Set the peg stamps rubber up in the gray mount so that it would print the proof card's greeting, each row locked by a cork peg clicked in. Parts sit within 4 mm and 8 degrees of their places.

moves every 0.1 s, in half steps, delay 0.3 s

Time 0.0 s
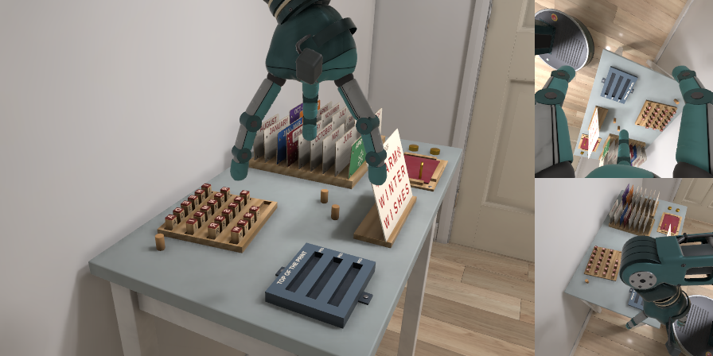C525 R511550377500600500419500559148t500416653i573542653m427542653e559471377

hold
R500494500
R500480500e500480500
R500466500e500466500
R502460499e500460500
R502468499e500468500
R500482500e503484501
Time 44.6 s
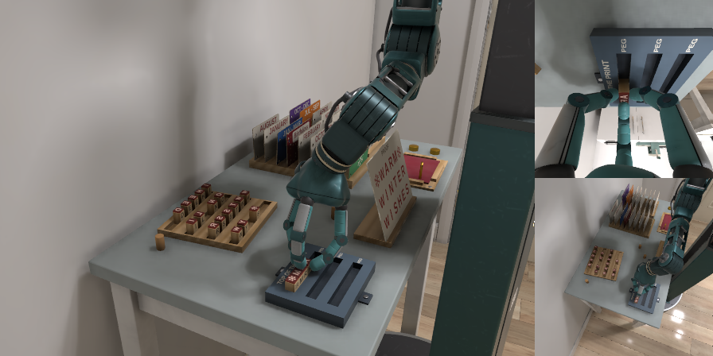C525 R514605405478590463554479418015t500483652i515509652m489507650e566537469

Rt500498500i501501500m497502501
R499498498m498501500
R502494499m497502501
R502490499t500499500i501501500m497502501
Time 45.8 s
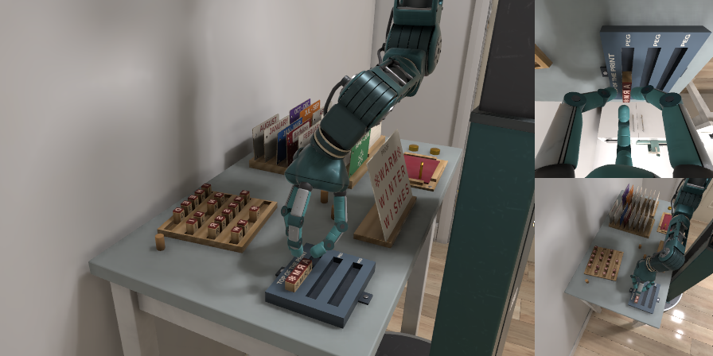C525 R513600408479591463554479418024t500480652i517510652m483510652e567537471

R446500628503494501500i502501501m498501501
R446504628503494501500
R448508624503494501500
R449510615503494501500
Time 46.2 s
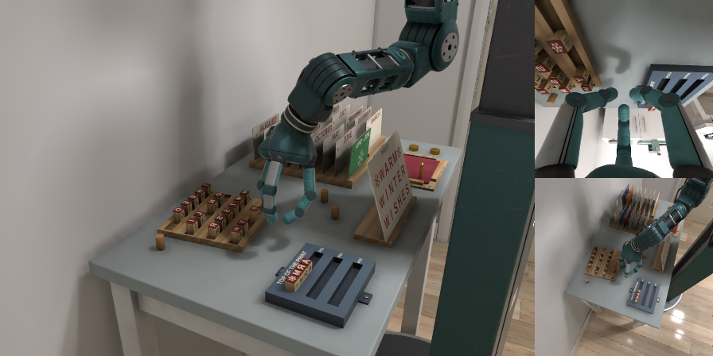C525 R504598429482591462557479421021t500481652i516509652m484509652e577536477

R459512594503494501500
R473510564
R484508534
hold
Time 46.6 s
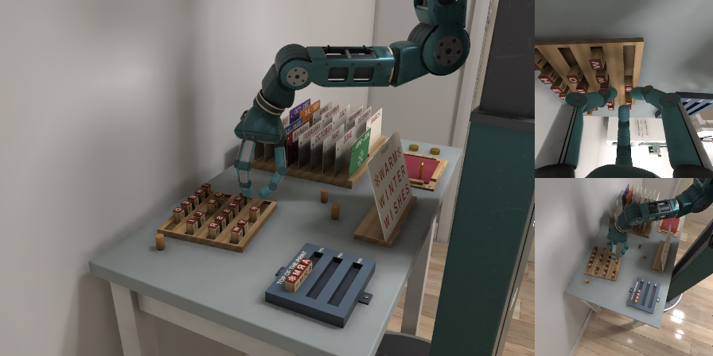C525 R491600458484591462562479424024t500480653i518510652m482510652e577536470

hold
hold
hold
R501510502
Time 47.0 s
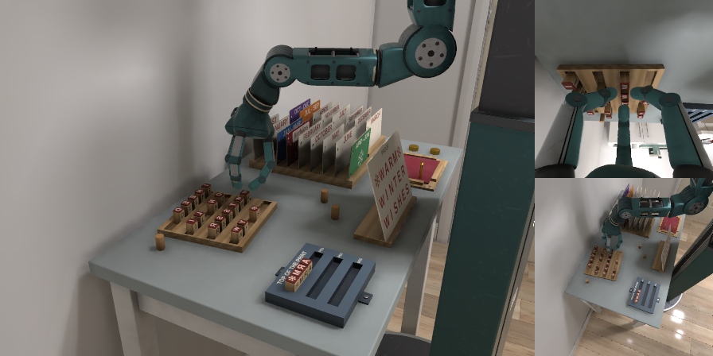C525 R487602468485591462563479425024t500480653i518510652m482510652e572537469

R501520502500498500500
R501520502
R500514500
R500510500
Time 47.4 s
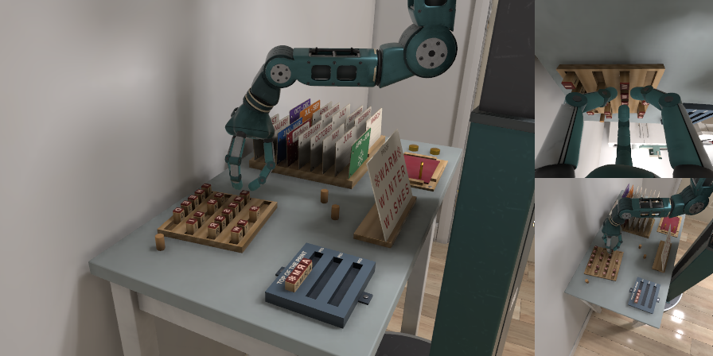C525 R487602468484591462563480425024t500480653i518510652m482510652e572537469

R500506500t500503500i498499500m502499500
Rt500503499i497499499m503499499
Rt500504498i496498498m504498498
Rt500501500i501500500m499500500
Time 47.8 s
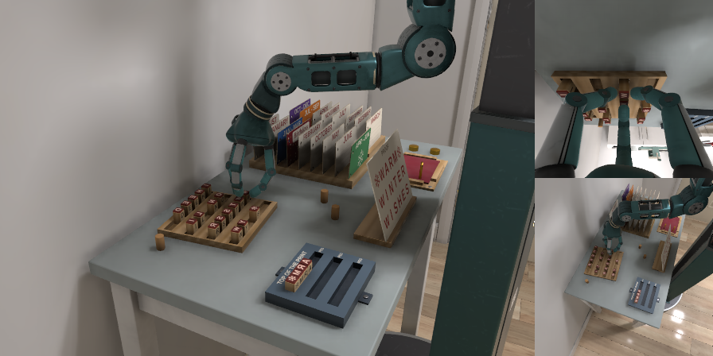C525 R488606468485591462563480425024t500480653i518510652m482510652e572537469

Rt500503499i497498499m503498499
hold
Rt500502499
Ri497498499
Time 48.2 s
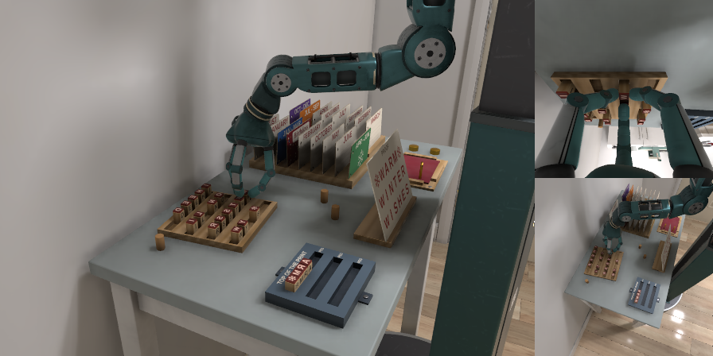C525 R488606468485591462563480425019t500483652i516509651m485509651e572537469

Rt500502499
Rm499500501
hold
R500498500
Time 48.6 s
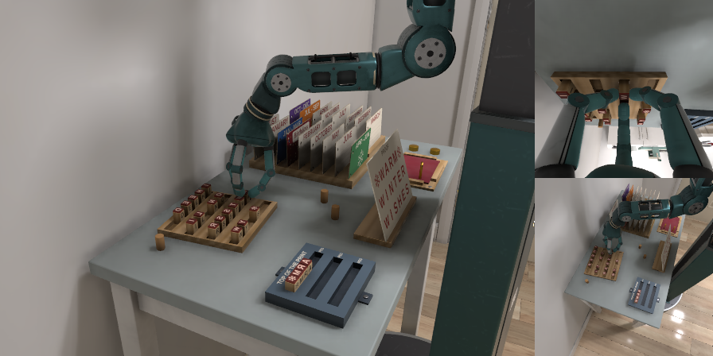C525 R488606468485591462563480425016t500483652i515509652m487507651e572537469

R500490500
R500480500i497498499m501499499
R500466500
R502458496
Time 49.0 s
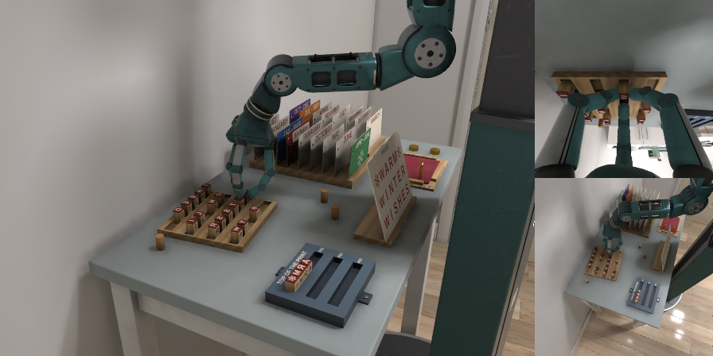C525 R488606468485591462563480425017t500483652i515509652m486508651e572537469

R510468479500502500500
R521482455
R537488422498504501500
R550490395498506501500
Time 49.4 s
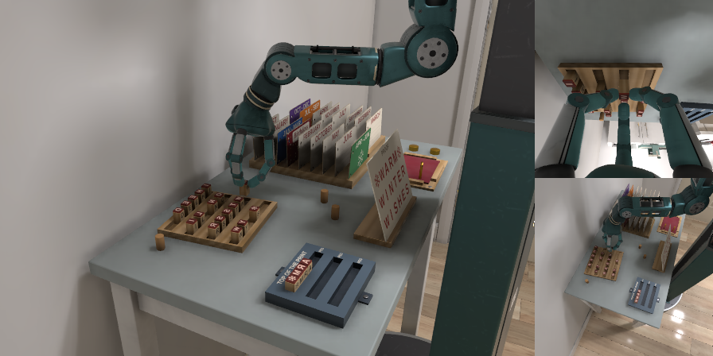C525 R488600468485591462563480425016t500483652i515509652m487507651e573537469

R557492383497506499500
R558496382496506501500
R557500383496508501500
R555502384497508499500
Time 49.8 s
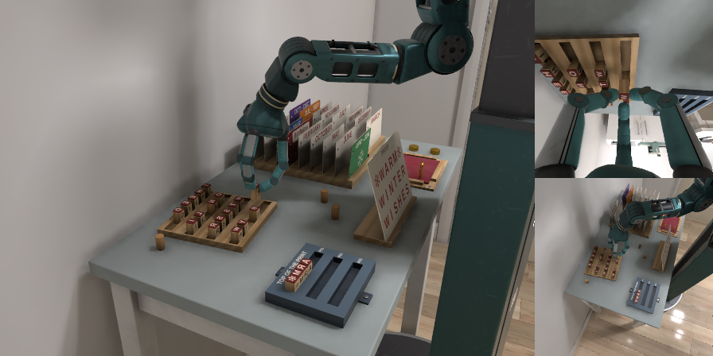C525 R495596452483591463561480423016t500483652i515509652m487507651e580536473

R551506389497506499500
R546508400497504499500
R535508426
R523508456499502498500
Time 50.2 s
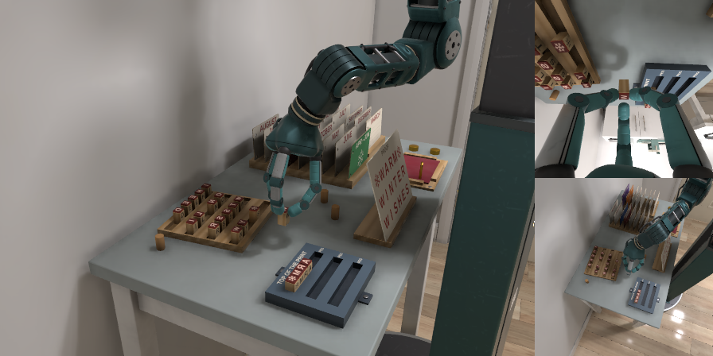C525 R508595426480591463557480420016t500483652i515509652m487507651e576536480

R511506481
hold
hold
R500514500
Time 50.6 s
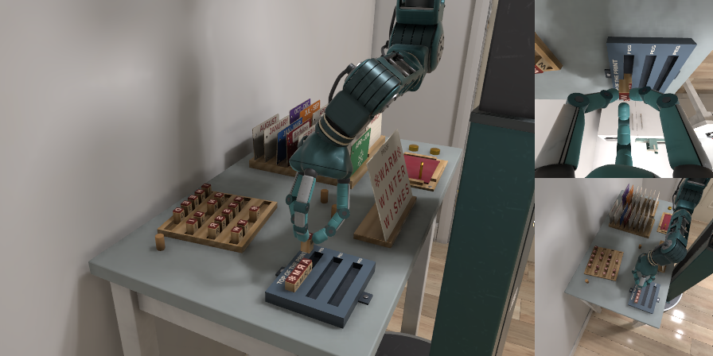C525 R515597410478590463554480419016t500483652i515509652m487507651e569537475

R503526501
R503524501
R503516501
R500514500
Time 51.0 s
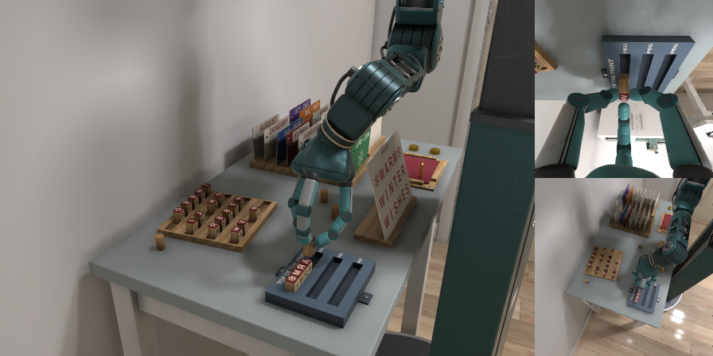C525 R516597409478590462554479419016t500483652i515509652m487507651e569537475

R500512500
R500512500
R499512498
R498508497
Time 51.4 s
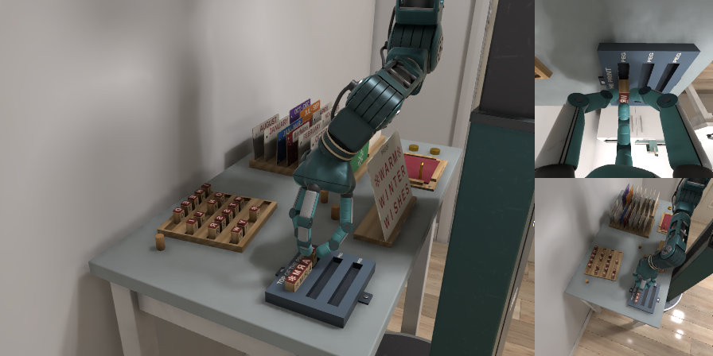C525 R516603409479590462554479419016t500483652i515509652m487507651e569537474

R497504495
hold
hold
hold
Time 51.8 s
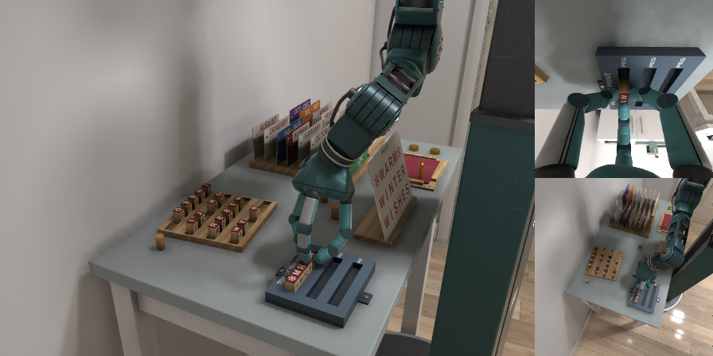C525 R516605409479590462554479419016t500483652i515509652m487507651e568537474

Rt500501500i498499499
Rt500499500i499500500
Ri501501500m499501500
Rt500498500i502501500m498501500
hold
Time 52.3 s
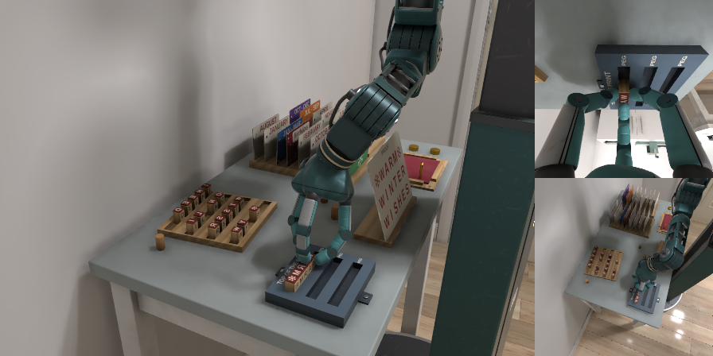C525 R516605409479590462554479419016t500483652i515509652m487507651e568537473

hold
Rt500498500i502501500m497502501
Rt500498500i502501500m496502501
R502496499t500498500
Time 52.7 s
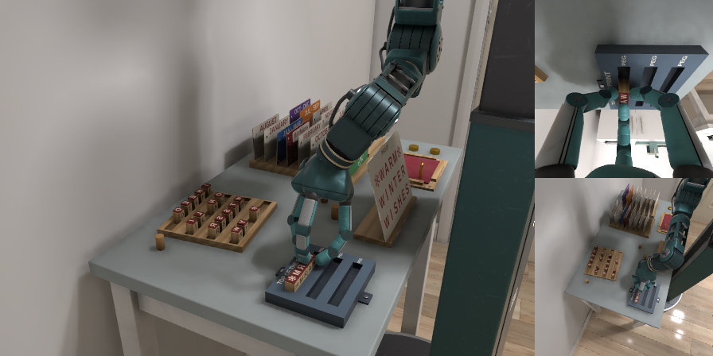C525 R516605409479590462554479419019t500481652i516509652m486508651e568537473

R502490499i502501500m497502501
R502484499t500499500
R500476500
R495476511t500501500i499499500m501499500
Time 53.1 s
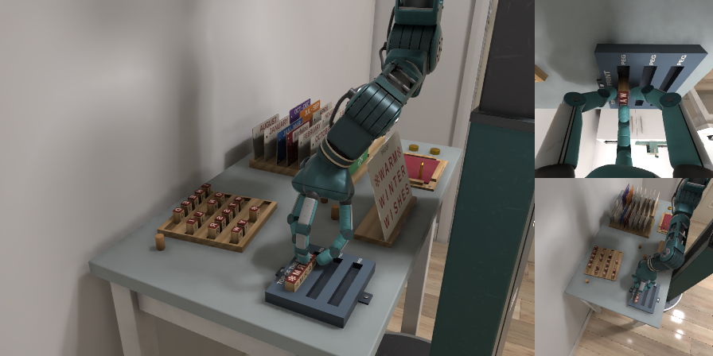C525 R516605408479590462554479419025t500479652i518511652m482510652e568537473

R486482529500498500500t500503499i496498499m504498499
R469488554502496499500t500500501i499500500m501500500
R453492584502492499500t500502499i497498499m503498499
R443496605502490499500t500499501i501500501m499501501
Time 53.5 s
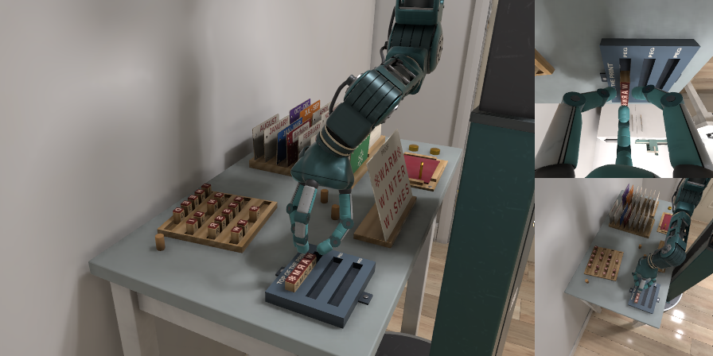C525 R515600410479590462555479419026t500479652i519511652m482511652e569537474

R439500610502492499500
R441504606503492501500
R446508599503492501500
R455512580503494501500
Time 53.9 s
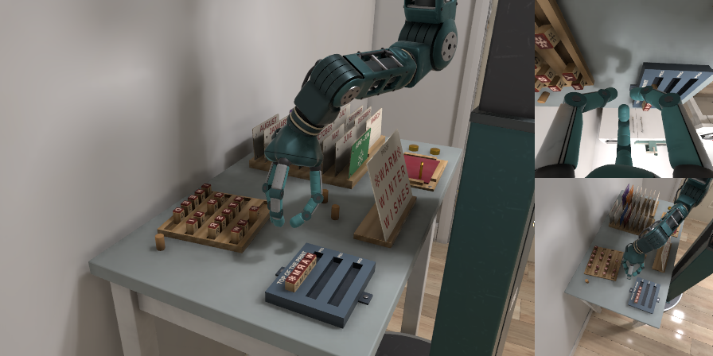C525 R505599429483591462559478422023t500480652i517510652m483510652e576536478

R469512554
R483510528501498502500
R492504510
hold
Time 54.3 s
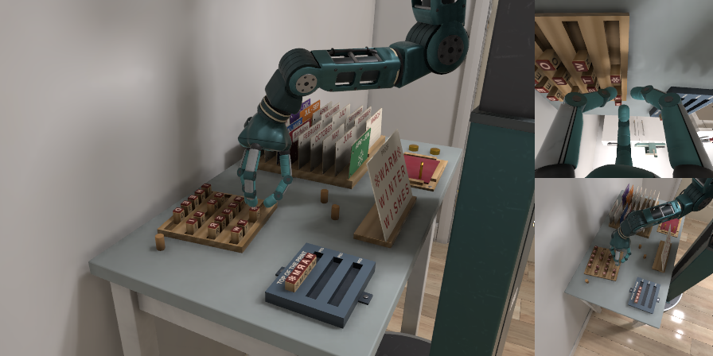C525 R495600447485591461563479425025t500479653i518510652m482510652e578536473

hold
R502510499
R502520499
R500522500
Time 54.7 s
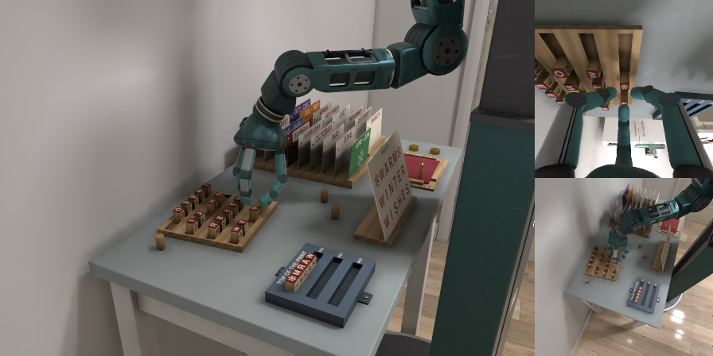C525 R493601451485591462564479426025t500479653i518510652m482510652e577536472

R499516498
R500510500
R500504500t500503500i498499500m502499500
R500502500t500503499i497498499m503498499
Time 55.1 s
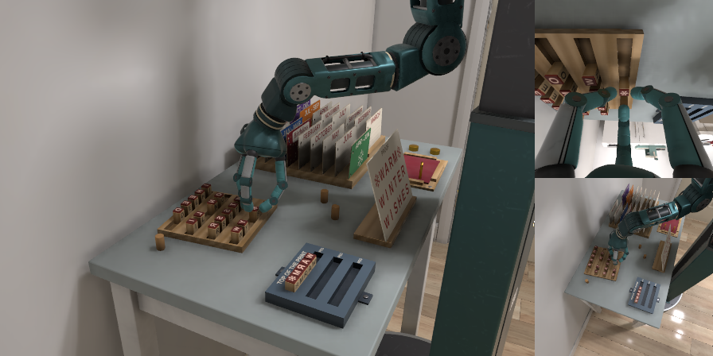C525 R493605450485591462564479426025t500479653i518510652m482510652e577536472

Rt500504498i495497498m505497498
Rt500501500i499500500m501500500
Rt500503499i497498499m503498499
hold
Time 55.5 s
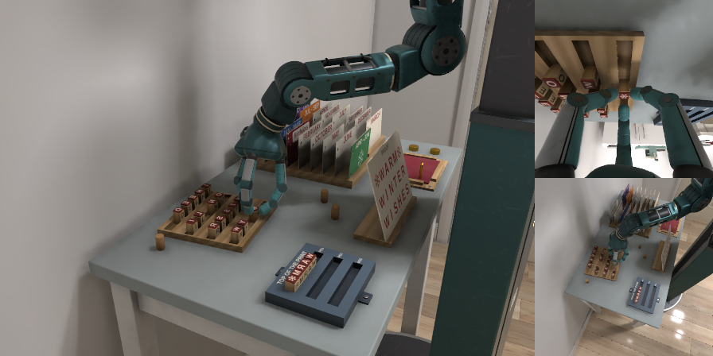C525 R493606450485591462564479426020t500481652i516509652m484509652e576536472

hold
hold
R500490500i497498499
R500478500
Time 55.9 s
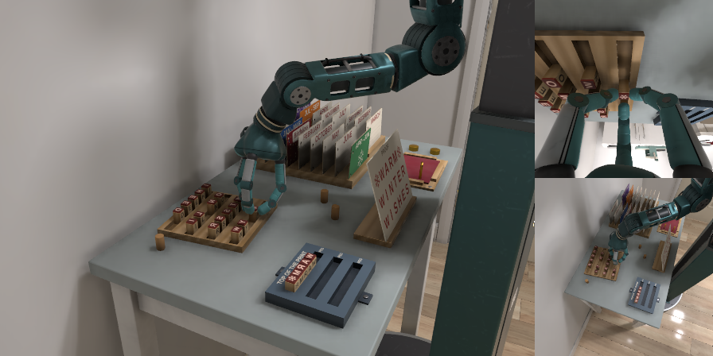C525 R493606450485591462564479426016t500483652i515509652m487507651e576536472

R500466500
R503460498
R512468485500502500500
R524480465500504500500
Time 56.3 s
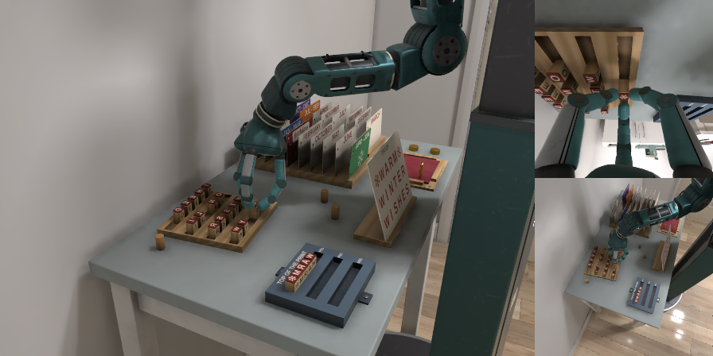C525 R493603450485591462564479426016t500483652i515508652m488507651e577536472

R543486435500506500500
R559490412497508499500
R564494402497508499500
R563498403497508499500
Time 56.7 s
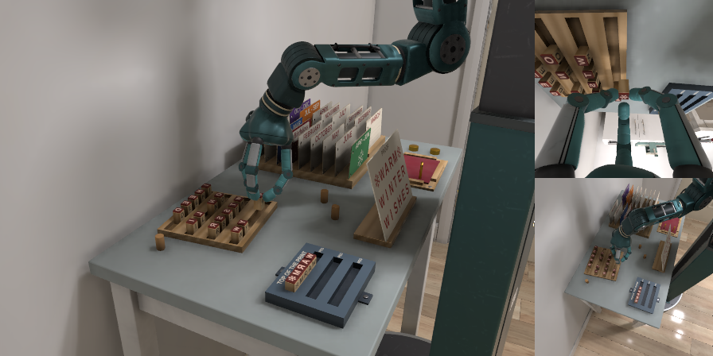C525 R495597447484591462563480425016t500483652i515508652m488507651e579536474

R559502408497508499500
R554508418497508499500
R539510440
R524510465497502499500
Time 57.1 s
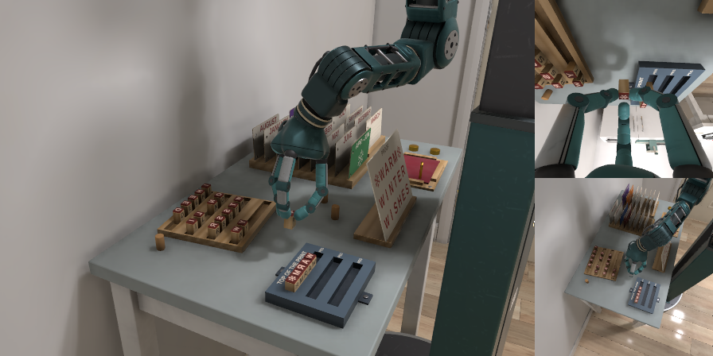C525 R510596424481591463557479420016t500483652i515508652m488507651e577536480

R511506483
R504502495
hold
hold
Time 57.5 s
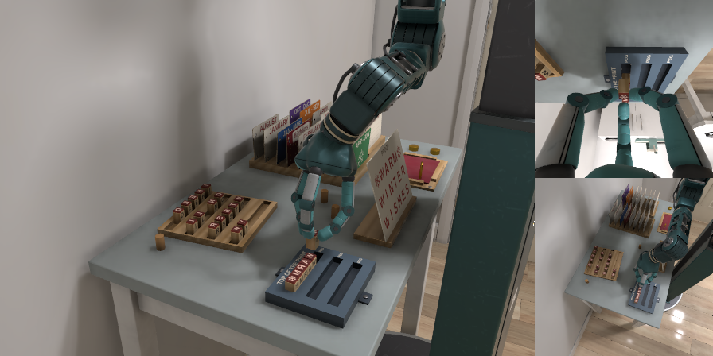C525 R517597413479590462554479419016t500483652i515508652m488507651e571537479

R500512500
R502524499
R502524499
R500518500
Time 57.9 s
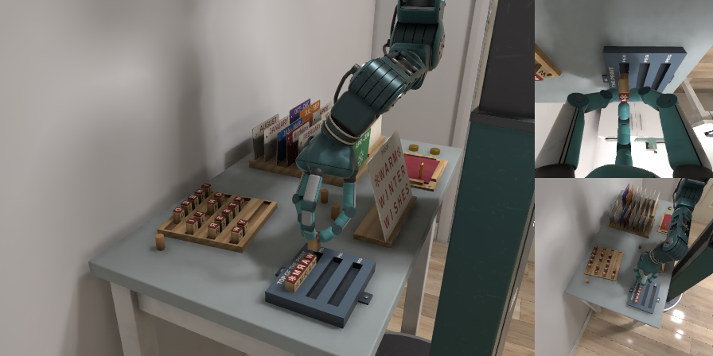C525 R518598413479590462554478419016t500483652i515508652m488507651e571537478

R500512500
R500512500
R499512498
R499512498
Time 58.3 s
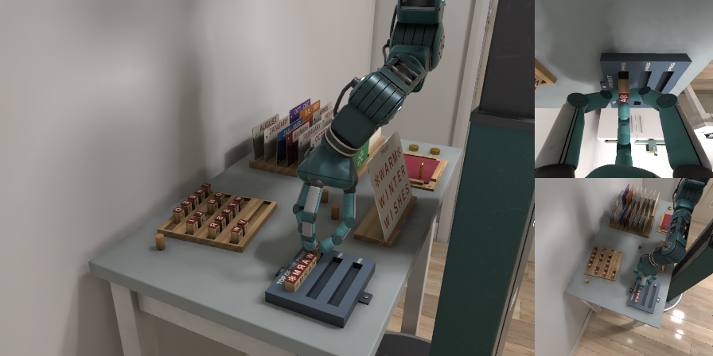C525 R518603413479590462554478419016t500483652i515508652m488507651e571537478

R498508497
R497504495
R498502497
hold
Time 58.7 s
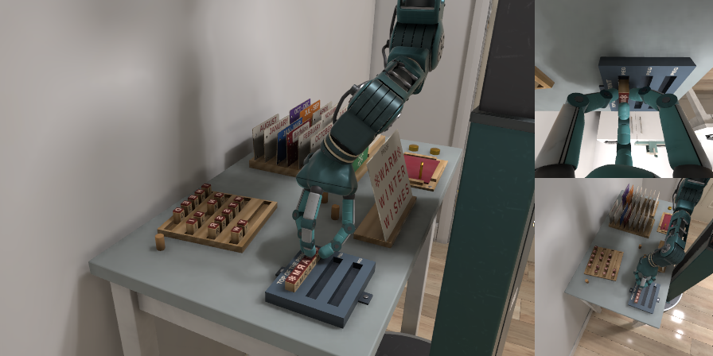C525 R518605412479590462554478419016t500483652i515508652m488507651e570537477

hold
Rt500501500i498499499
Rt500499500i499500500
Ri501501500m499500500
Rt500498500i502501500m498501500
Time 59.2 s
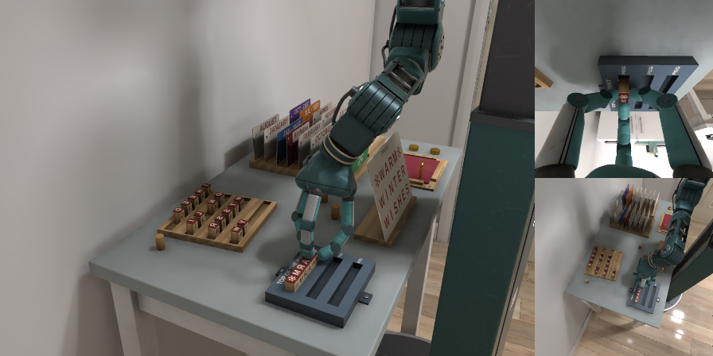C525 R518605412479590462554478419016t500483652i515508652m488507651e570537477

hold
hold
Rt500499500i502501500m497502501
R502498499
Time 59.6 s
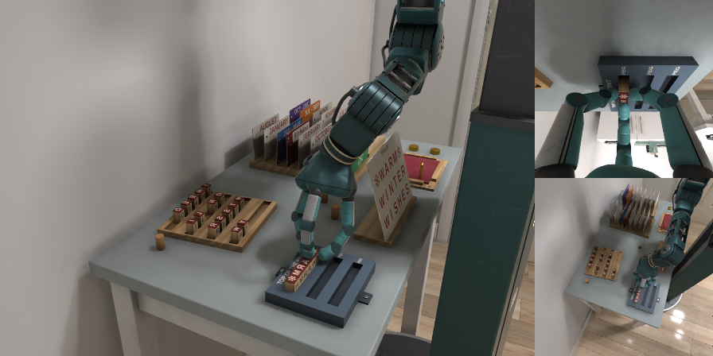C525 R518605412479590462554478419018t500481652i516509652m487507650e570537477

R502494499
R502490499t500499500i501501500m497502501
R500484500i501501500
R500478500t500498500m497502501
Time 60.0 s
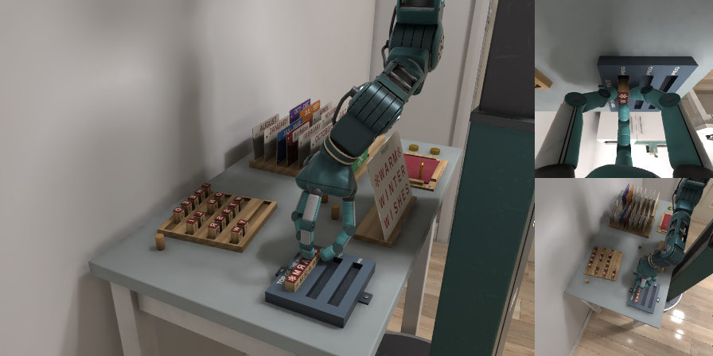C525 R518605412479590462554478419022t500480652i518510652m485509651e570537477

R499474510503498498500
R499476532508492494500
R501480562515484490500
R507484594523476484500
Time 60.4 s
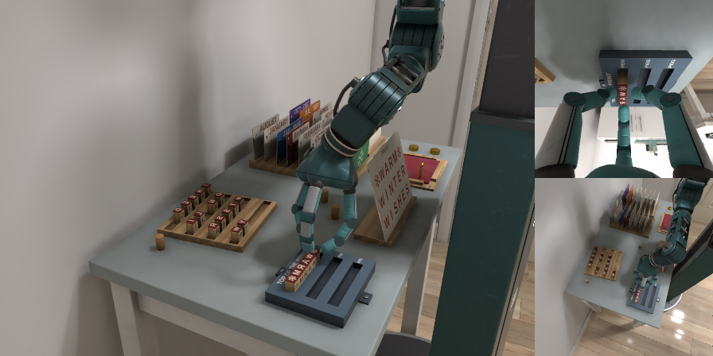C525 R518602412479590462554478419026t500479652i519511652m482510652e570537477

R519490612531470482500
R532498613535466484500
R544508603534468487500
R554514592531472489500
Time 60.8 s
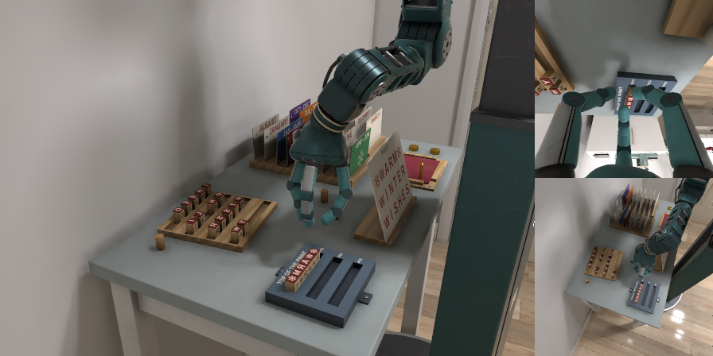C525 R519597428493596473564484425027t500478652i519511652m481511652e575536481

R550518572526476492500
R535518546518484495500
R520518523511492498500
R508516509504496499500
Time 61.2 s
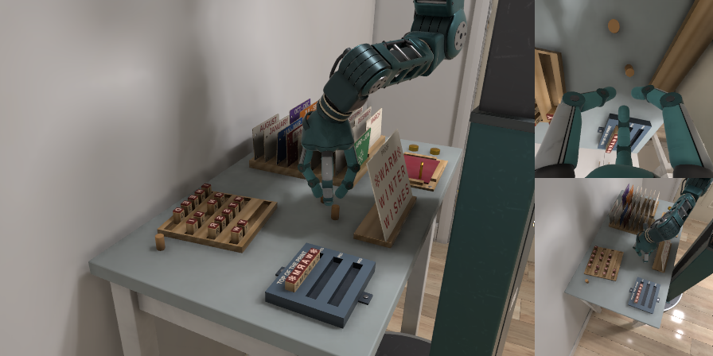C525 R528599448505600494577492437027t500478652i519511652m481511652e584533489

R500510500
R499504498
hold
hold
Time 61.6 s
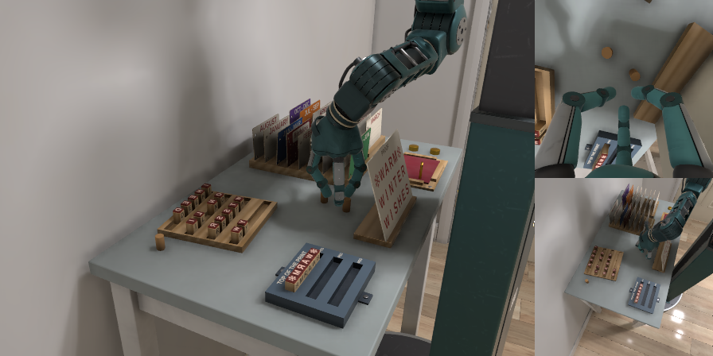C525 R534603455508600504582496443027t500478652i519511652m481511652e585532493

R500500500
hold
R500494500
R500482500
